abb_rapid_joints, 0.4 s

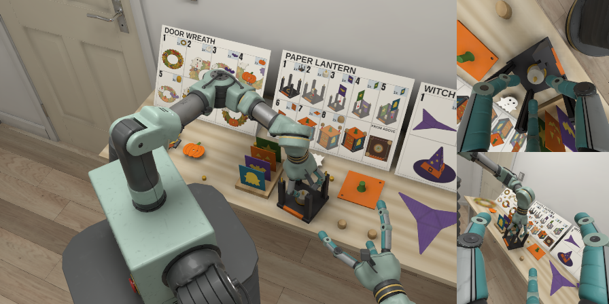R joints 14 47 4 121 -81 72 -150, 419 -184 311, 26 96 -7, 96 -27 -8, 142, tips 0 -82 147, 71 41 147, -71 41 147. L joints 76 33 -88 110 -146 107 -113, 484 131 87, 15 2 -99, -91 -40 -15, 50, tips 0 33 147, 29 -16 146, -28 -16 146. Torso joints 387. Base. Camera -61 -661 1312, 25 62 -74, 89 -46 -8
T_ROB_R: MoveAbsJ [14.2,46.8,3.9,121.1,-81.2,72.5,-150.3], vmax, fine, tool0;
T_ROB_R: g_MoveTo 142.1;
T_ROB_R: Set_thumb [0.0,-81.8,146.7];
T_ROB_R: Set_index [70.7,40.8,146.7];
T_ROB_R: Set_middle [-70.7,40.8,146.7];
T_ROB_L: MoveAbsJ [76.0,33.0,-87.9,110.3,-146.0,107.0,-113.2], vmax, fine, tool0;
T_ROB_L: g_MoveTo 49.6;
T_ROB_L: Set_thumb [0.0,33.0,146.6];
T_ROB_L: Set_index [28.6,-16.2,146.3];
T_ROB_L: Set_middle [-28.5,-15.9,146.1];
Set_torso [387.4];
Set_base [0.0,0.0,0.0];

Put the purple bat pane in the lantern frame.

T_ROB_R: MoveAbsJ [14.3,46.8,3.9,121.1,-81.2,72.5,-150.1], vmax, fine, tool0;
T_ROB_L: MoveAbsJ [83.7,33.5,-85.3,112.4,-140.6,113.3,-115.6], vmax, fine, tool0;
T_ROB_L: g_MoveTo 49.3;
T_ROB_L: Set_thumb [0.0,33.1,146.5];
T_ROB_L: Set_index [28.7,-16.2,146.3];
T_ROB_L: Set_middle [-28.6,-15.9,146.1];
Set_base [0.1,0.0,0.0];
